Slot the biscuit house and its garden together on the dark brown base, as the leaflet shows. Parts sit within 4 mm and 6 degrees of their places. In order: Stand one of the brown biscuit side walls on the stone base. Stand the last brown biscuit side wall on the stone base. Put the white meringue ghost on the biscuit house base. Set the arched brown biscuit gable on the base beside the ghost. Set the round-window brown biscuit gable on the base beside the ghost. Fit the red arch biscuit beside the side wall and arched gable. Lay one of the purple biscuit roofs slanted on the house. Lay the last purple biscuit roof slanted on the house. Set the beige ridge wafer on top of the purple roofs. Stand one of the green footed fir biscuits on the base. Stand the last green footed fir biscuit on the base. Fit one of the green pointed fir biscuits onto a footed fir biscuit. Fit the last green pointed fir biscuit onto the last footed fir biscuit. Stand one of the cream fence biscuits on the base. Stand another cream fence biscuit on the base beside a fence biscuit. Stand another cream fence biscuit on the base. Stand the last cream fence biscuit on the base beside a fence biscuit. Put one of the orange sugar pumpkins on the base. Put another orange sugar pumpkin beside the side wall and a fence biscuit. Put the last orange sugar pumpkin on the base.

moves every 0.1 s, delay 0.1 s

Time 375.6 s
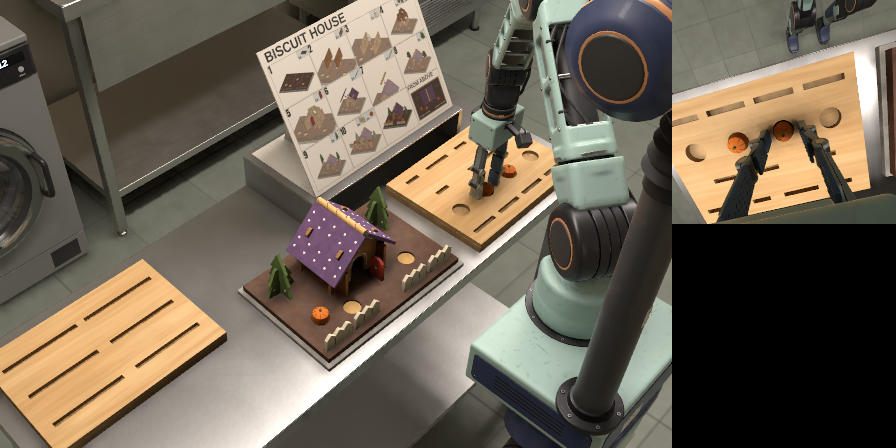C544 R578785574500600500429500430048e578644520

hold
hold
hold
hold
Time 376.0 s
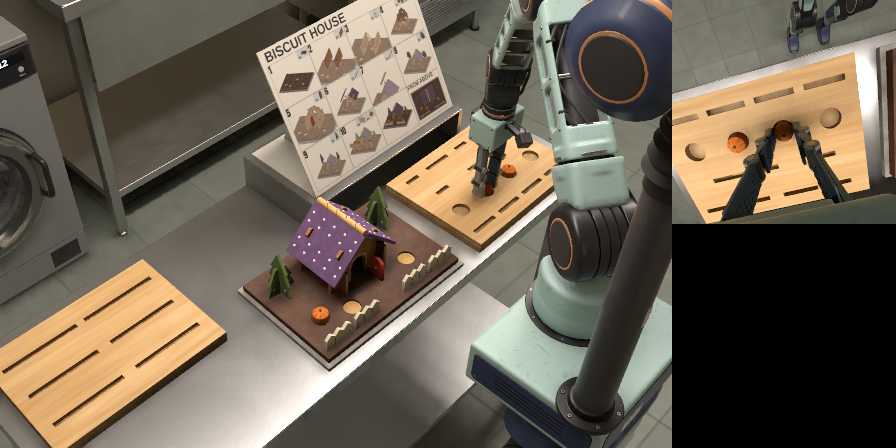C544 R578785574500600500429500429031e578644520

hold
R501496500500501500496
R500491500
R499483498500500500500
R498478495
R492476485
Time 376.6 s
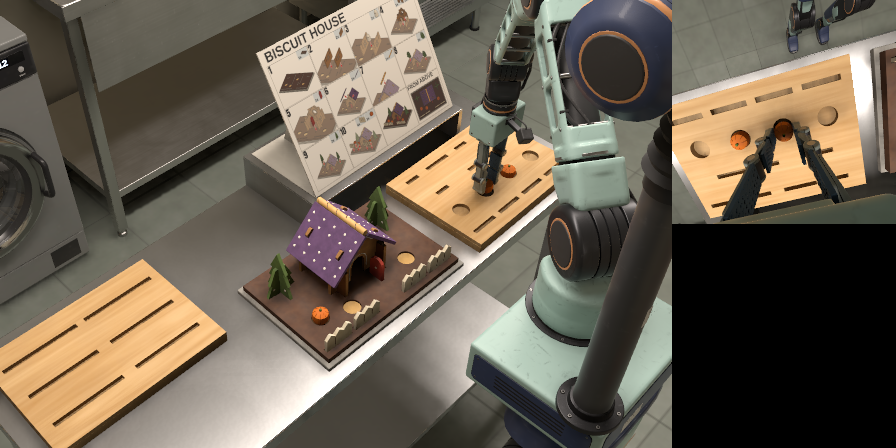C544 R578781573500600500429500430031e578641518

R485479473
R479486463
R476493457
R475497455
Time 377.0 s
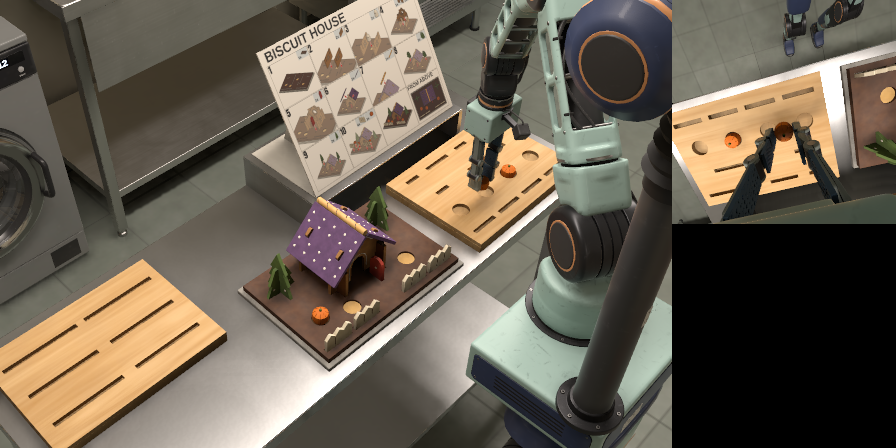C544 R573772563500600501429500430031e575632508

R474497455
R472497456
R471498457499501500500
R469498458
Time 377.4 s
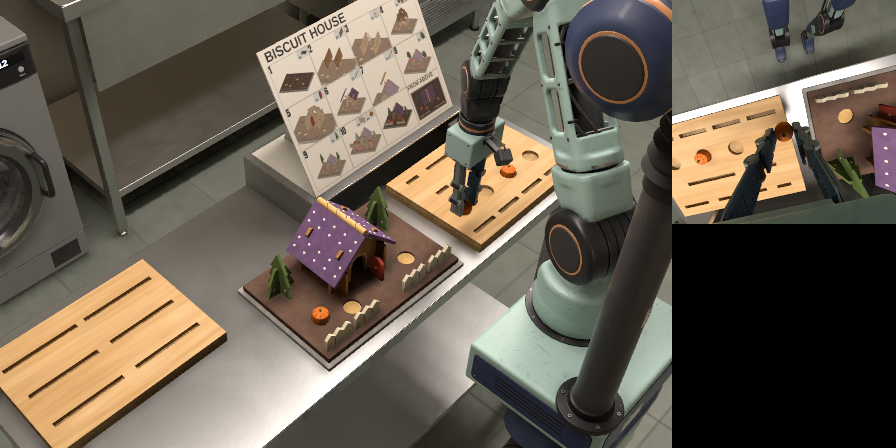C544 R561770543500600501429501430031e571625496

R467498460
R466498463
R464498464
R461497465
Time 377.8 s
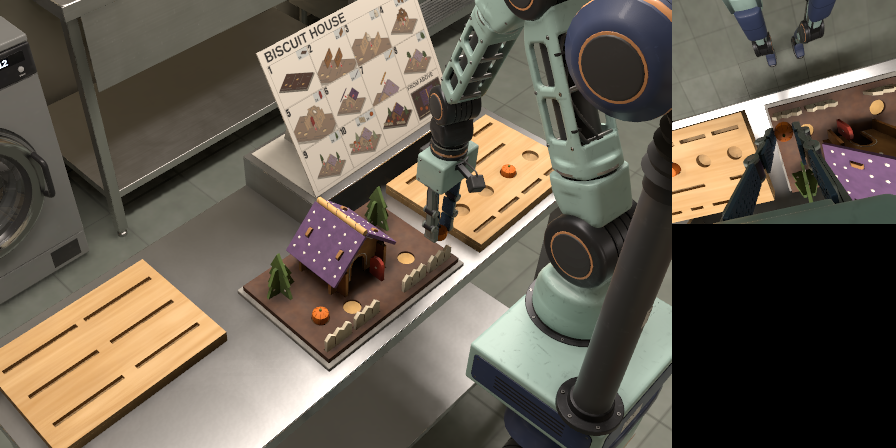C544 R547769526500600501428501430031e565622486

R460497468499501501500
R459498470
R457500471
R457505471e476506484
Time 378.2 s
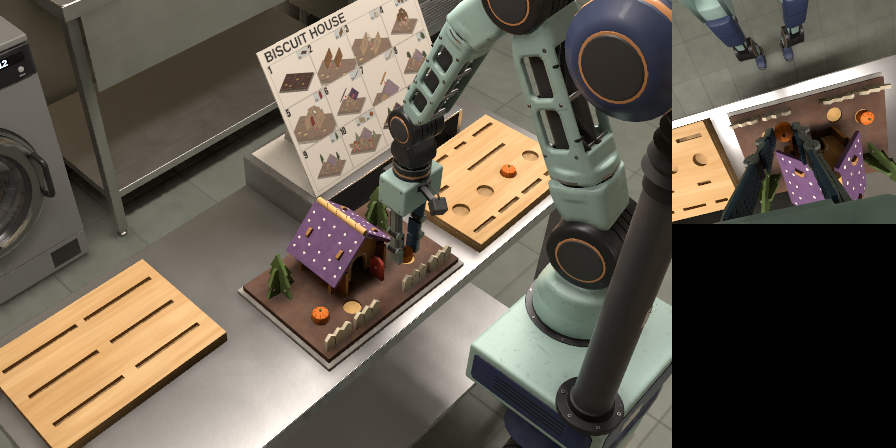C544 R530768511500600500428500431031e558621477

R458510472e472510487
R465518477
R475524483
R486523491
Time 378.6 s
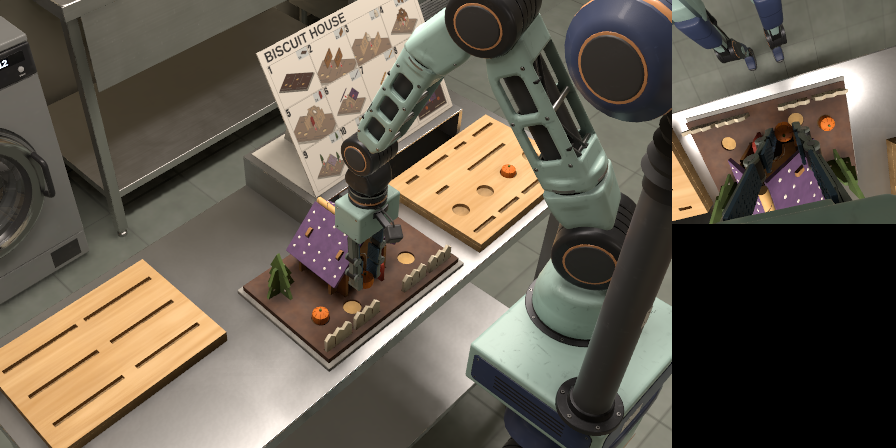C544 R512773499500600500428500431031e546626471

R494517497
R499510499
R500505500
R500502500500501500500
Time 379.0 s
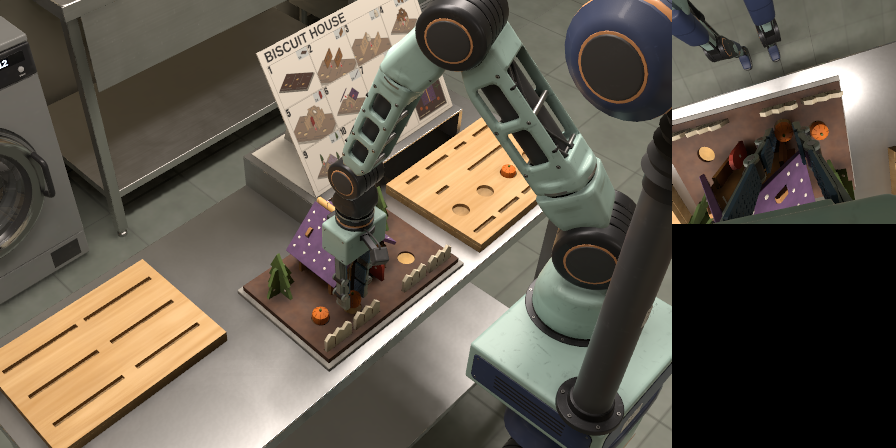C544 R508781496499600500428500431031e539631473

R500501500
hold
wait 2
R500501500
R501502501
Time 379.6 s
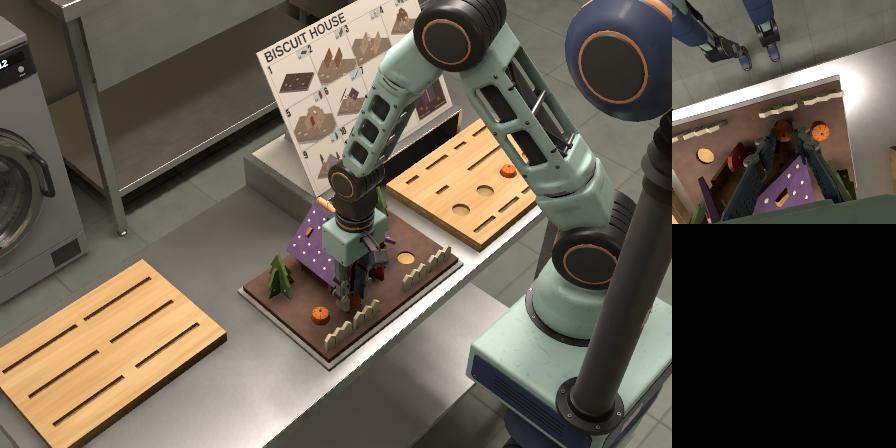C544 R508782496499600500427500432031e538631474

R500503501
R500504501
R500505500501500500500
R500504500
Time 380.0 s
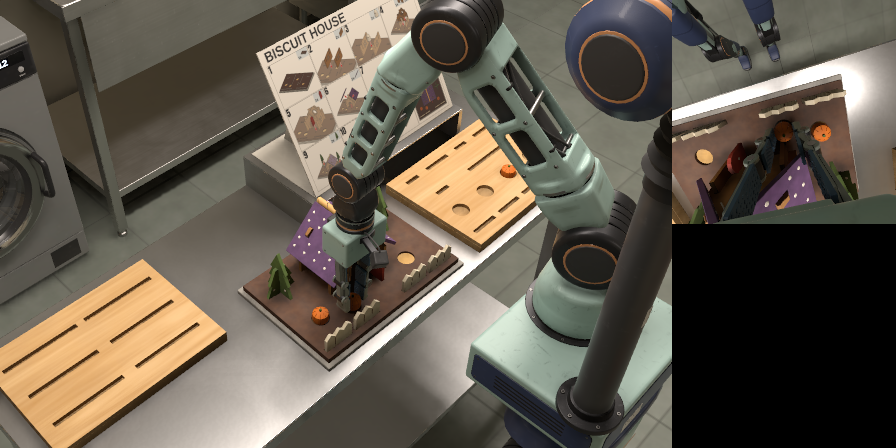C544 R508783497500600500427500432031e538632474

hold
R500501500
R500501500
hold
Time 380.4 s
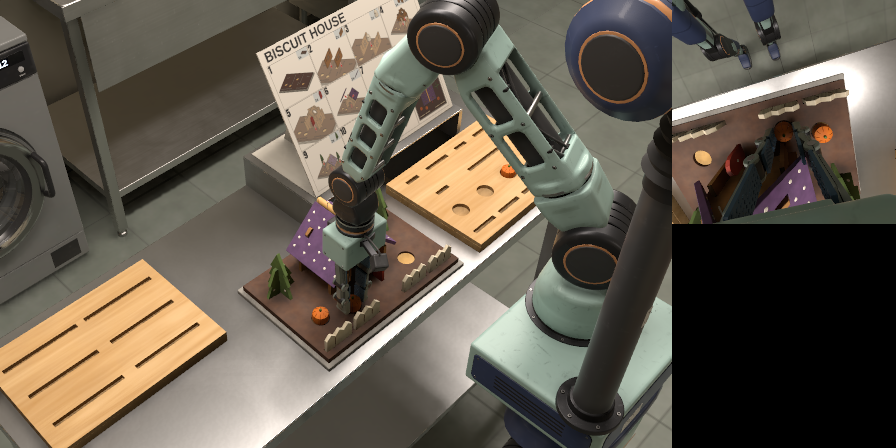C544 R508784497499600501427500432031e537633474

hold
R500500500500500500510
hold
hold
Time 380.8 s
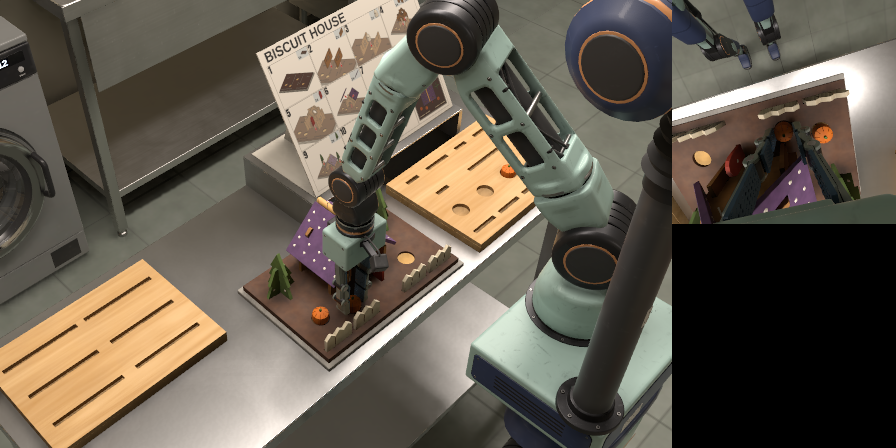C544 R508784497499600501427500432036e536633474

hold
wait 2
R500496500
R500491500
R501483500
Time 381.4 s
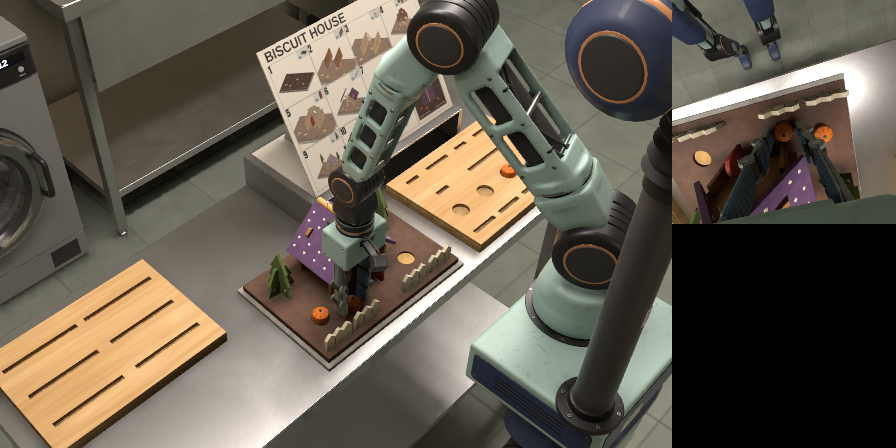C544 R508784497499600501427500432041e537632474

R504477501500499500507
R514476506500498499500
R525479512500497499500
R537486518500495500500
